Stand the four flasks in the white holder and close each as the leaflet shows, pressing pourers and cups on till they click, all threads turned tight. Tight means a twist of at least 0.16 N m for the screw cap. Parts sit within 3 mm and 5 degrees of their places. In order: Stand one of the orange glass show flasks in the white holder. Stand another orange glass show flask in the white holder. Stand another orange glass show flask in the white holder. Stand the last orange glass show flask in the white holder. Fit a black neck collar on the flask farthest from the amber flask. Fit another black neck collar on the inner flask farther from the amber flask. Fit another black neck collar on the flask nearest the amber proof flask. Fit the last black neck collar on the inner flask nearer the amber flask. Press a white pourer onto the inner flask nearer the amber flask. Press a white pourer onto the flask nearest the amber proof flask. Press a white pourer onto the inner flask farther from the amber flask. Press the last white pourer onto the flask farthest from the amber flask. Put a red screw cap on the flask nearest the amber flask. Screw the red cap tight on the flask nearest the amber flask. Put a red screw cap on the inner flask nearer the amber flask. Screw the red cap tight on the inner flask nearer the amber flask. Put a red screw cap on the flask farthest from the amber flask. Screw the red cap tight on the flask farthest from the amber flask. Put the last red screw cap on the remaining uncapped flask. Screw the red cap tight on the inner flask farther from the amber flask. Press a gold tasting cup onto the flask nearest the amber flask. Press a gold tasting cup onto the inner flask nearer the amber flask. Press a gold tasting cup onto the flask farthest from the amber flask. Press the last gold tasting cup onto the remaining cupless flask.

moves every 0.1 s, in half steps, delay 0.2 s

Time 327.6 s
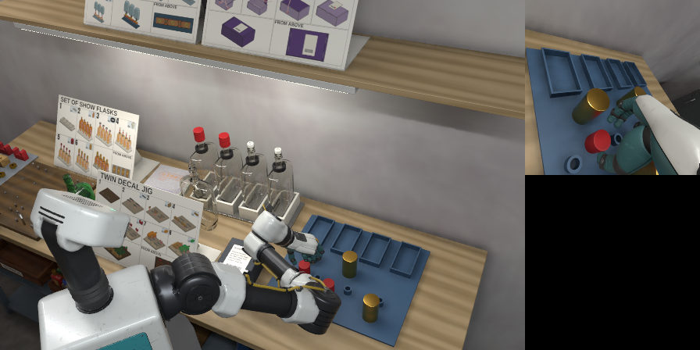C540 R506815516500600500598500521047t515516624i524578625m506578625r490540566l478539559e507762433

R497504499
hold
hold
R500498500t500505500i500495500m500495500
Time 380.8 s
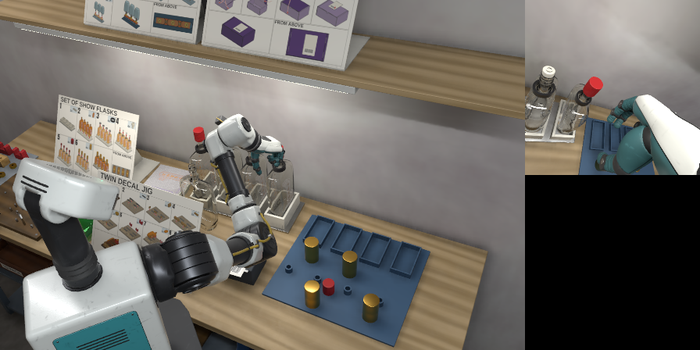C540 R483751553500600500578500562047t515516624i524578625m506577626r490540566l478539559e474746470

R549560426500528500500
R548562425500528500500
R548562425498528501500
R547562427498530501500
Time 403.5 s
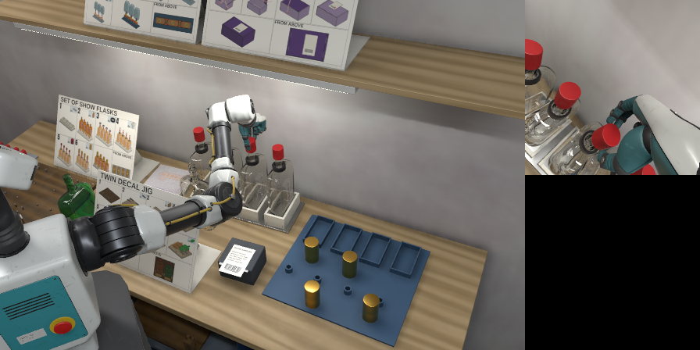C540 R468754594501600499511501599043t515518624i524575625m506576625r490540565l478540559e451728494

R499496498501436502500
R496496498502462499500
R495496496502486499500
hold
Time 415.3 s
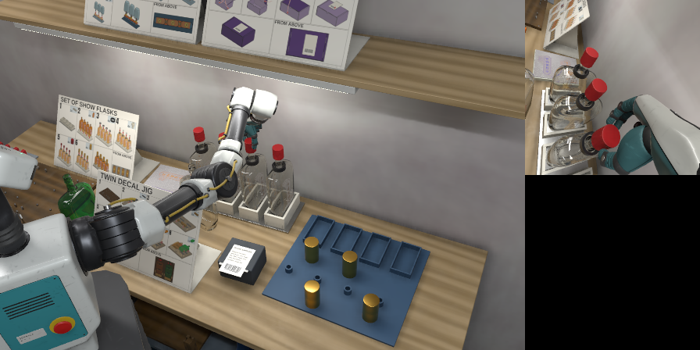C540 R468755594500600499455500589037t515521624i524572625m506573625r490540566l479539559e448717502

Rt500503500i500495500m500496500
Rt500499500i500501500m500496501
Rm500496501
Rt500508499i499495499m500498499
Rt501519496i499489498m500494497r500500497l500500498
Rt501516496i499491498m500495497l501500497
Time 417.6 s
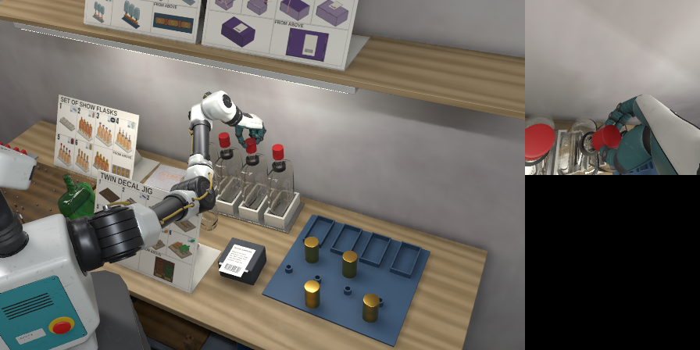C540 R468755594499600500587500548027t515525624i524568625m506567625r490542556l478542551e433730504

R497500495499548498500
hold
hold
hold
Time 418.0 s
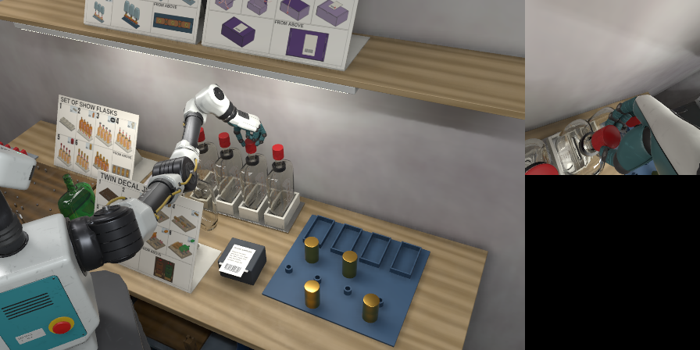C540 R468755594500600500599500514027t515525624i524568625m506567625r490542556l478542551e422719512

R500496496t502519495i498490497m500492497
R500494496t501506499i499497499m500498499
R498494497t500499500i500501500m500501500
R498494497500498500500t500497500i500503500m500503500
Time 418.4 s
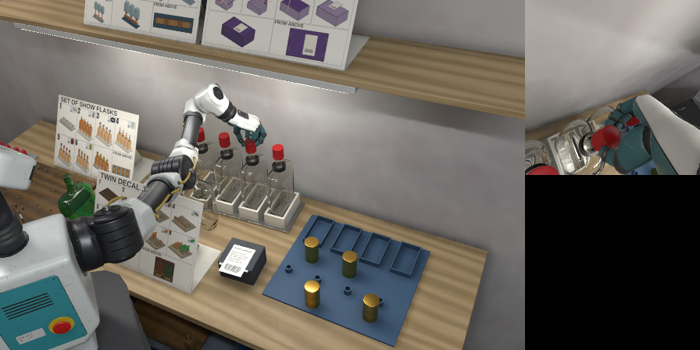C540 R468755594500600500599500513028t515525624i524568625m506567625r490542556l478542551e421717513

R497496495500478500500t500495500i500505500m500505500r500500501
R499496494500456500500t500494500i500507500m500508500r500498503l500500503
R499496494500444500500t500496500i500505500m500506500r500498506l501498505
R500494496500434500500i500502500m500503500r500499504l500499503
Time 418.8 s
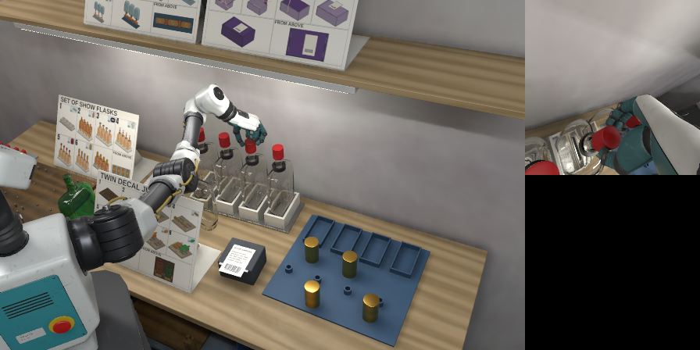C540 R468755594500600500597500522037t515520624i524572625m506572625r490542557l478542551e422720512

R500496496501416502500r500500503l501498505
R500496496501400502500r500500502
R498494497501392502500
R498494497501394502500r500500502l500500502
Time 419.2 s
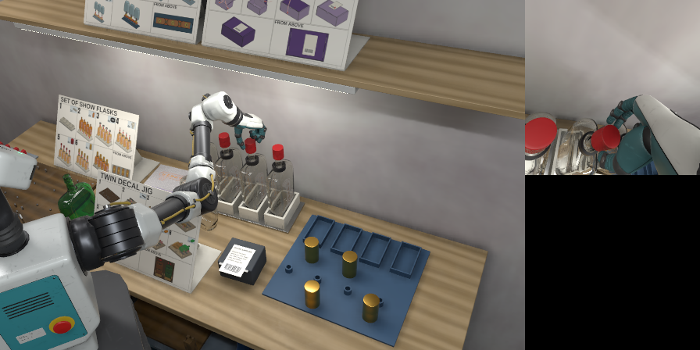C540 R468755594500600500574500568044t515517624i524576625m506576625r490540562l479540557e434731503

R498494497501398502500r500500502
R498494497501404502500r500500502
R499494498501412502500r500500502
R500494500501424502500
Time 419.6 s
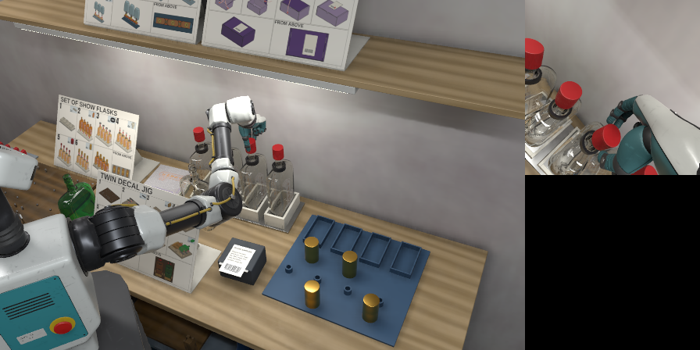C540 R468755594501600499510501600044t515517624i524576625m506576625r490540565l478539560e450729494

R499496498501432502500
R495496496501456502500
hold
R499496494500496500500
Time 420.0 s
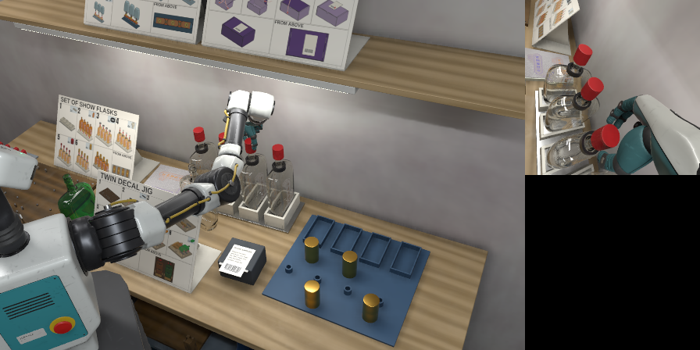C540 R468755594500600500459500591044t515517624i524576625m506576625r490540566l478539560e450720500

hold
hold
hold
Rt500505500i500495500m500496500
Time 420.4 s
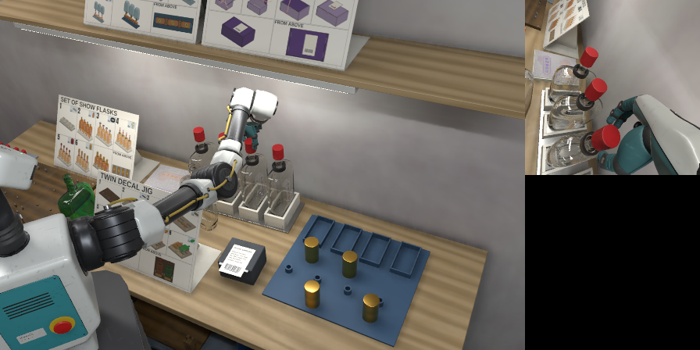C540 R468755594500600500455500590044t515517624i524576625m506576625r490540566l478539560e448717502

hold
Ri500495500m500496500
Rt500503500i500495500m500496500
Rt500503500i500495500m500496500
Rt500503500i499500500m500496500
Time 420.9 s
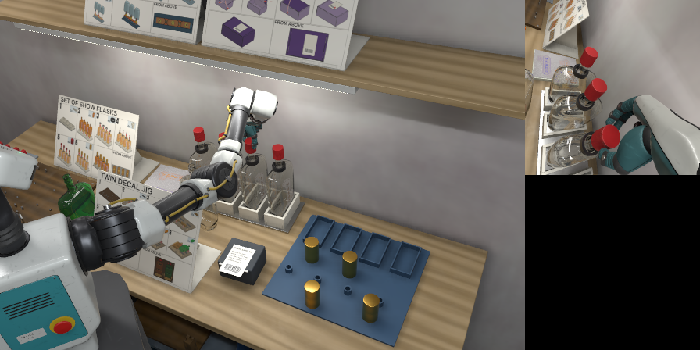C540 R468755594500600500456500590035t515522624i524571625m506572625r490540566l478539560e448717502

Rt500499501i500501500m500496501
Rt500504500i499496500m500499500
Rt501515497i499490498m500494498r500500498l501500498
R497496495t502521494i499488497m500492496r500500497
Rl501500497
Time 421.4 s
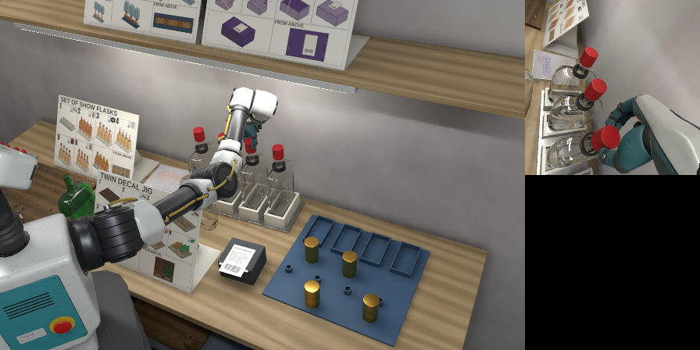C540 R468755595500600500456500590032t515522625i524569626m506569626r490540566l478539560e448717502

Rt502522494i499487497m499490497r500500497
R496496493r500500497l501500497
R496500493t503521494i498488497
R499502494502516499500r500500497l500500498
R499502494500542500500t503522494i498487497l500500498
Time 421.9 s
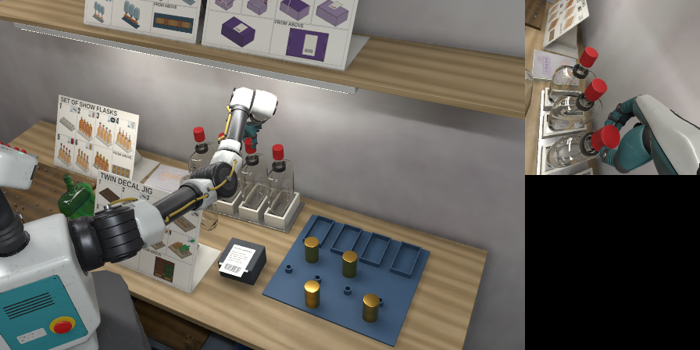C540 R468755595500600500456500590028t514524624i525567626m506567625r490540562l479539556e448717502

R499500494500564500500t504525493i498486496m500489496r500501497l500500498
R497502495500576500500t504528491i498484495m500487495l500501498
R497502495500584500500t505529490r500501498
R495502496500592500500r500501498l500501499
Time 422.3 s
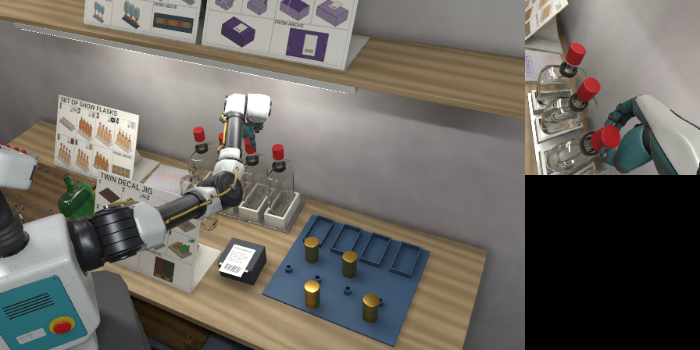C540 R468755594500600500478500598028t514524624i524567626m506567625r490540559l479539553e452724496

R495502496500600500500i497484495l500501499
R496502498500606500500
R496502498498610501500r499502499l500501499
R496502498497606499500
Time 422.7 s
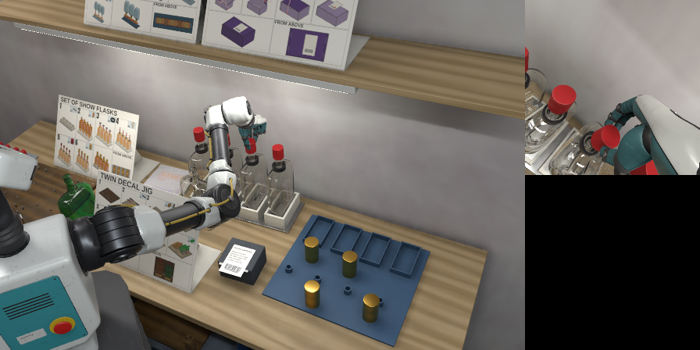C540 R468755594500600500539500592027t514525624i525567626m506567625r490541557l478541552e447731495

R496500498498590497500
R496500498499572498500
R498502497499562498500
R498500497499550498500
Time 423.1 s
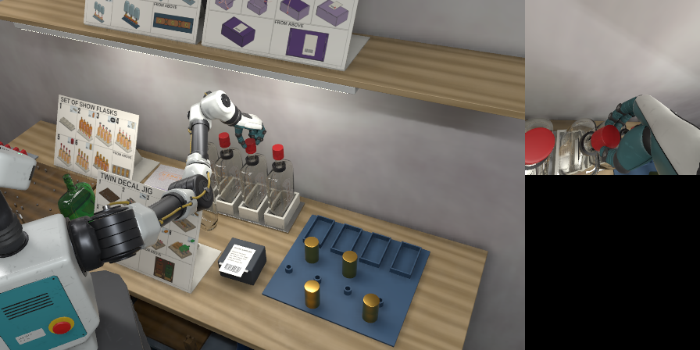C540 R468755594499600500589500545027t514525624i524567626m506567625r490543556l478542551e429728506

R495500496499528498500
R497500495500510500500
hold
hold
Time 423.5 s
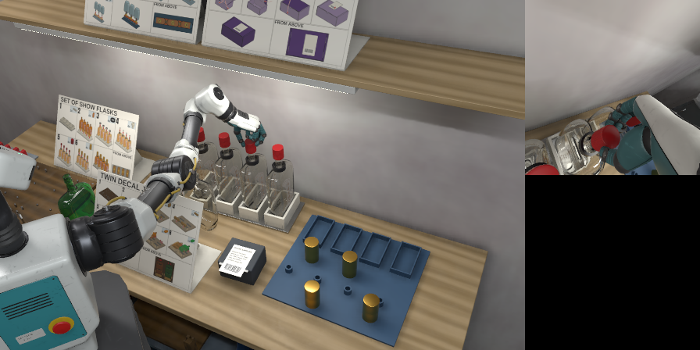C540 R468755594500600500599500513027t514525624i524567626m506567625r490543556l478542551e421717513

R498500497
Rt503521494i498488497m500491497
R498498497t501506499i499497499m500497499
R498494497t500499500i500501500m500501500
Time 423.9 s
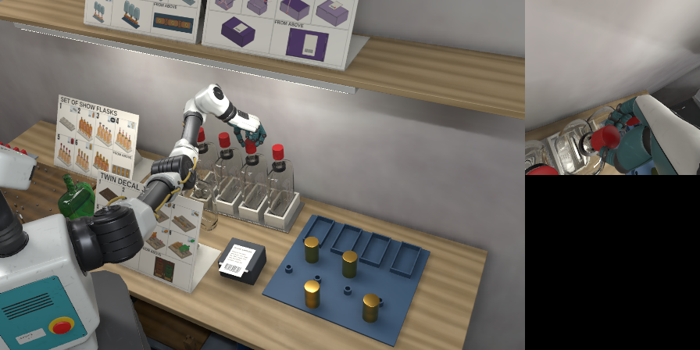C540 R468756594500600500599500513027t514525624i524567626m506567625r490543556l478542551e421717513

Rt500497500i500504500m500504500
R498496497500494500500t500496500i500506500m500505500
R498496497500476500500t501494500i500508500m500508500r500499502l500499501
R499494494500456500500t501496500i500505500m500505500r500498506l501498505
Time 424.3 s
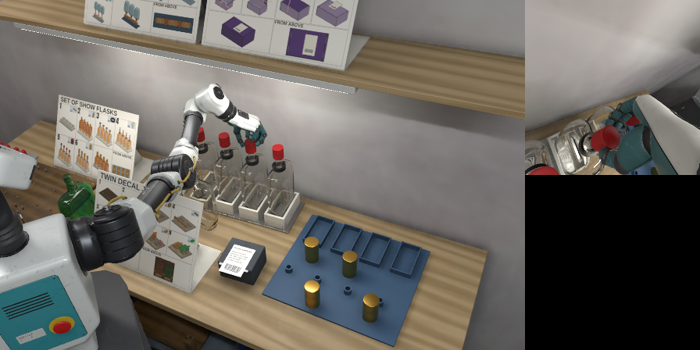C540 R468755594500600500599500513034t514521624i524570626m506570625r490543556l478542551e421717513

R499494494500444500500t501498500r500499504l500498504
R499494494500432500500r501497504l501499506
R500496496501414502500t500501500r500499505
R500496496501398502500l501500504
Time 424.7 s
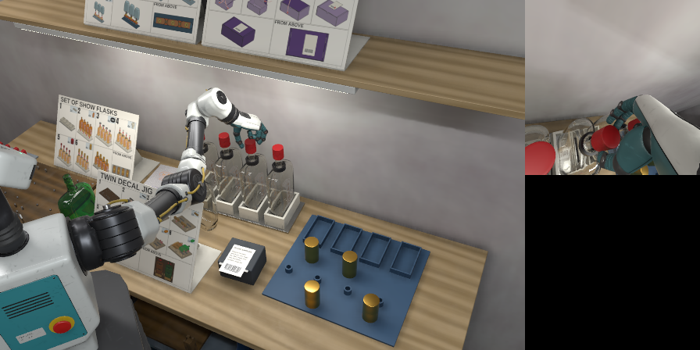C540 R468755594500600499591500542044t515517624i524576626m506576625r490541560l478540555e427726508

R500496496501392502500r500501503
R498494497501392502500
R498494497501398502500r500500501
R497494499501406502500
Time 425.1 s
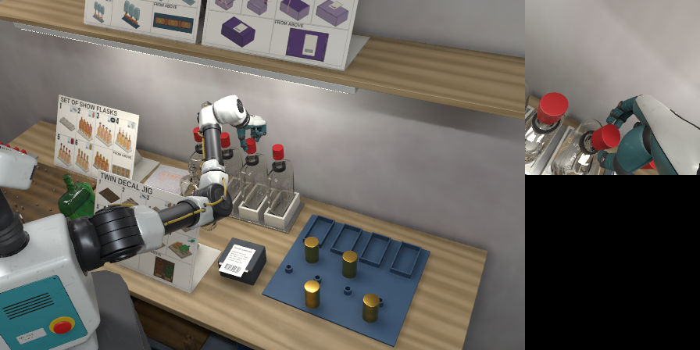C540 R468756594500600499534501594043t515518624i524576626m506576625r490540565l479540560e447731495

R499496498501414502500
R499494498501422502500
R499494498501432502500
R498496497501458502500
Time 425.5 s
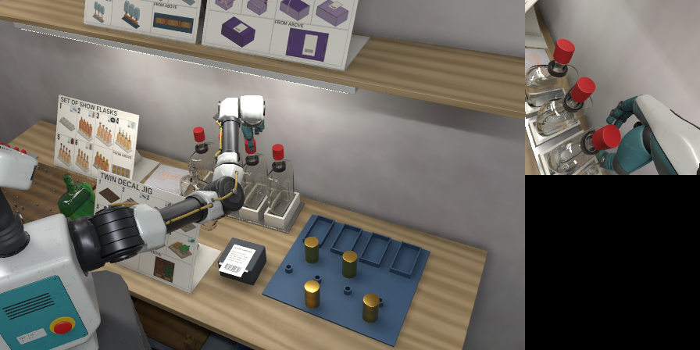C540 R468755594501600499480501598043t515518624i524576626m506576625r490540566l479540560e452725496

R495496496
hold
hold
Rt500502500i500496499m500498500
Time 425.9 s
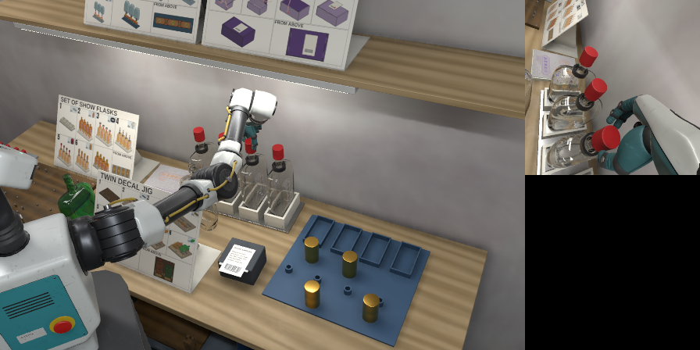C540 R468755595500600499457500590043t515518624i524576626m506576625r490540566l479540560e448718502

R499496494t500505500i500494499m500496500
Rm500496500
Rt500504500i500496500m500496500
Rt500504500i500497500m500496500
Rt500504500i500497500m500496500
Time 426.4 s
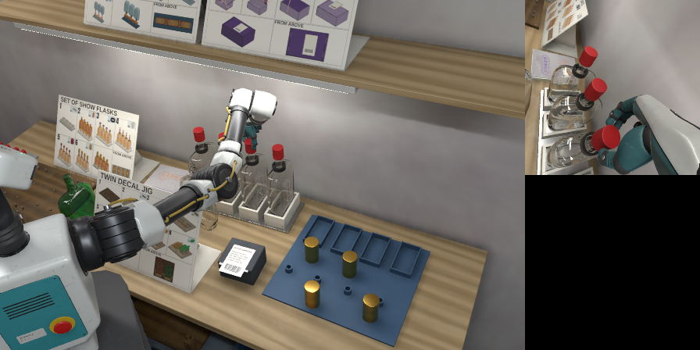C540 R468755594500600499457501590035t515522624i524571625m506572625r490540566l479540560e448718501

Rt500499500i500501500m500496500
Rt500507498i499498499m500497499
Rt501518495i499492498m500493497r500500497l500500498
Rt502525493i498489498m499490496
Rt502520495i499491498m499492497r500500497l501500497
Ri499491498m500491497r500500497
Ri499490498l501501498
